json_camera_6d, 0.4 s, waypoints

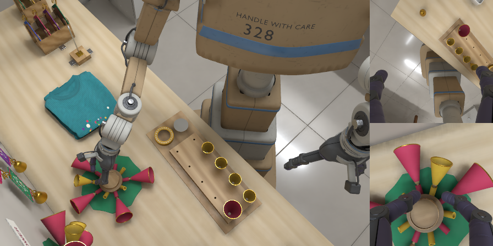R -282 164 1077, -42 62 66, -42 -78 46, 30, tips 0 -24 146, 0 23 147. L 302 100 740, -2 43 90, -100 -9 2, 126, tips 0 75 146, 0 -74 147. Base. Camera 1130, 2 -43 -90
{"right": {"position": [-0.282, 0.164, 1.077], "rotation": [-0.802, 0.086, -0.591, -0.425, -0.779, 0.462], "gripper": 0.030, "thumb": [0.000, -0.024, 0.146], "index": [0.000, 0.023, 0.147]}, "left": {"position": [0.302, 0.100, 0.740], "rotation": [-0.092, 0.898, -0.431, -0.996, -0.090, 0.025], "gripper": 0.126, "thumb": [0.000, 0.075, 0.146], "index": [0.000, -0.074, 0.147]}, "base": [0.000, 0.000, 0.000]}

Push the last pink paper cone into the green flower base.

{"right": {"position": [-0.169, 0.167, 1.068], "rotation": [-0.548, 0.432, -0.717, -0.810, -0.488, 0.325], "gripper": 0.037, "thumb": [0.000, -0.027, 0.146], "index": [0.000, 0.026, 0.147]}, "left": {"position": [0.303, 0.100, 0.740], "rotation": [-0.092, 0.897, -0.432, -0.996, -0.091, 0.024], "gripper": 0.126, "thumb": [0.000, 0.075, 0.146], "index": [0.000, -0.074, 0.147]}, "base": [0.000, 0.000, 0.000]}
